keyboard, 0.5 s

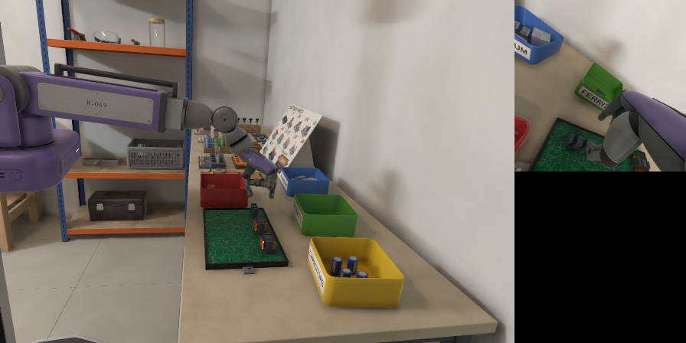R 33 328 895, 0 100 1, 100 1 -7, 24, tips 15 18 122, 15 77 123, 6 36 86, -8 32 78, -18 32 70. Base. Camera 417, 2 28 96, 100 -6 0

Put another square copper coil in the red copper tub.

> d1 f35 s76 q12 x1
